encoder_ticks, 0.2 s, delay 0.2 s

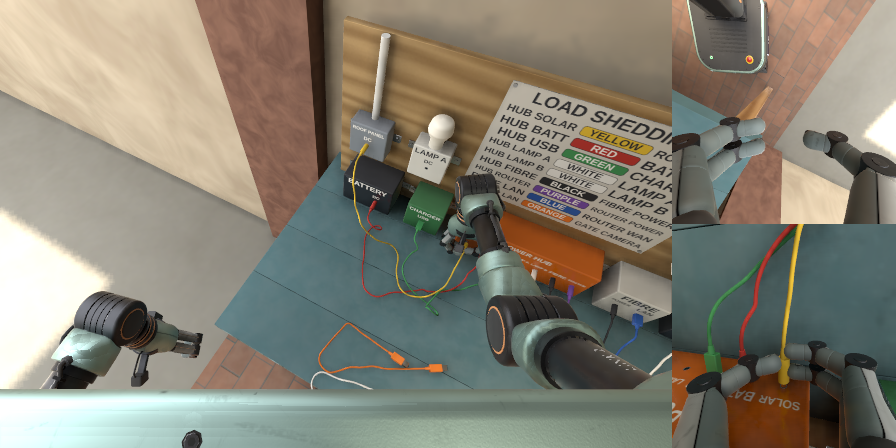R joints 26 6 55 -6 -87 -67, 513 -333 33, -12 -19 -98, 41 89 -22, 3, tips 0 -11 128, 12 8 130, -12 10 130. L joints -31 32 119 27 -84 -75, 261 341 77, 0 0 -100, 0 100 0, 36, tips 0 27 129, 12 -26 130, -12 -26 130. Torso joints 910. Base. Head 0 58. Camera 120 1 817, 52 0 -85, 0 -100 0
2338,2113,2671,1982,1061,1284,3,0,-11,128,12,8,130,-12,10,130,1698,2408,3397,2355,1089,1191,36,0,27,129,12,-26,130,-12,-26,130,910,0,0,2048,2049,2713

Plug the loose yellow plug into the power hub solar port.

2396,2122,2583,1986,1092,1277,0,0,5,116,12,-6,121,-12,-6,120,1703,2402,3394,2352,1083,1187,37,0,27,129,12,-26,130,-12,-27,130,910,0,0,2048,2047,2712
